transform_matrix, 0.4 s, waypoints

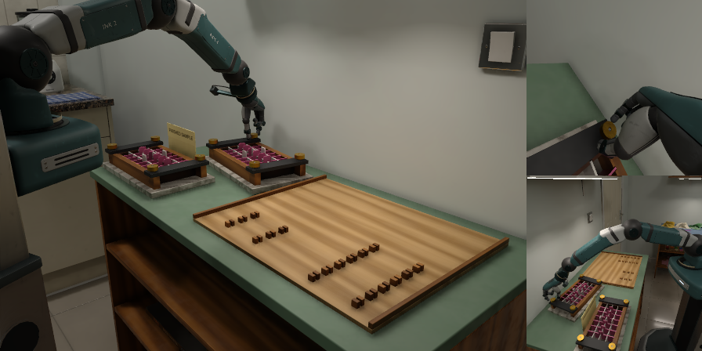R 819 -16 899, 1 2 -100, 100 -7 1, 22, tips 16 21 125, 15 74 126, 6 43 74. Base. Camera -422 -719 1254, 83 45 -33, 47 -88 -1
matrix: 0.068 0.998 0.013 0.819 0.997 -0.068 0.019 -0.016 0.020 0.012 -1.000 0.899; gripper: 0.022; thumb: 0.016 0.021 0.125; index: 0.015 0.074 0.126; middle: 0.006 0.043 0.074
base: 0.000 0.000 0.000

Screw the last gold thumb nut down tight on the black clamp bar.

matrix: -0.312 0.945 0.097 0.819 0.909 0.327 -0.260 -0.014 -0.278 0.007 -0.961 0.899; gripper: 0.024; thumb: 0.015 0.020 0.125
